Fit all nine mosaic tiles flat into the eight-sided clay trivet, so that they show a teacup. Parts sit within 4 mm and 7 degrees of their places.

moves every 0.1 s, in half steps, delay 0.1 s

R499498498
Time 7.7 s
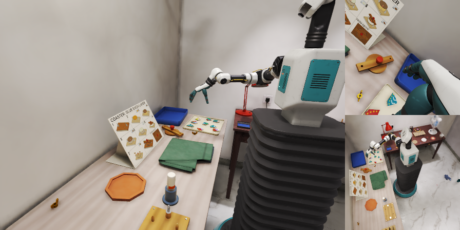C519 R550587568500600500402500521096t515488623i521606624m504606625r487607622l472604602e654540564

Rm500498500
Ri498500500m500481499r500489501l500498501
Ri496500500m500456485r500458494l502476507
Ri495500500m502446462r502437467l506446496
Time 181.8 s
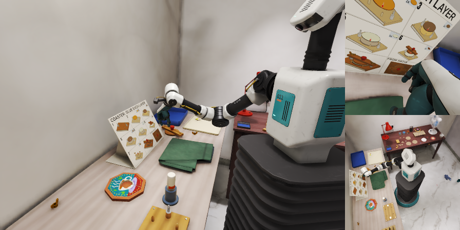C519 R491607509523597490437522575035t515512624i515582625m507544574r490540566l479539560e569587495

R503496500
hold
hold
hold
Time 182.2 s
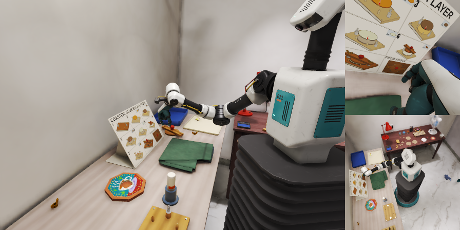C519 R492607509523597490437522575035t515512624i515582625m507544574r490540566l479539560e571586496

B499498500
B495492499
B491483497
B487475496
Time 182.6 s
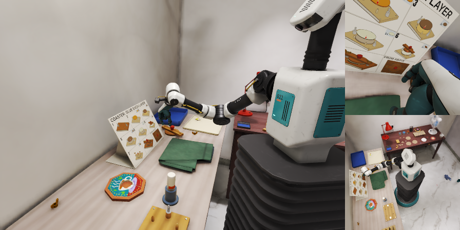C519 R492607510523597491437522575035t515512624i515582625m507544574r490540566l479539560e571586498

B484471495
B483469495
B484471495
R500494490 B486476496
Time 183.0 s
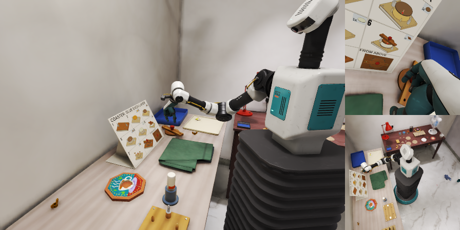C519 R500607528523597490439522576035t515512624i515582625m507544574r490540566l479539560e578586512

B490483497
B495491498
hold
hold
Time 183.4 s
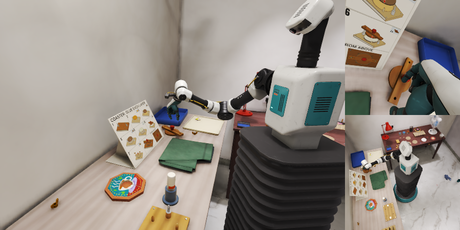C519 R505607535522597490439522576035t515512624i515582625m507544574r490540566l479539560e583587519

hold
hold
hold
hold
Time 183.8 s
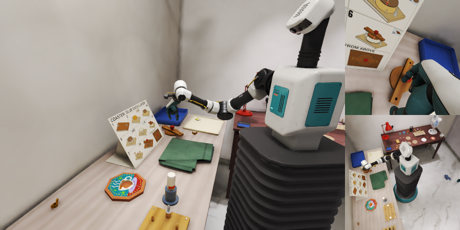C519 R504607534523597490439522576035t515512624i515582625m507544574r490540566l479539560e583586519

hold
hold
hold
hold
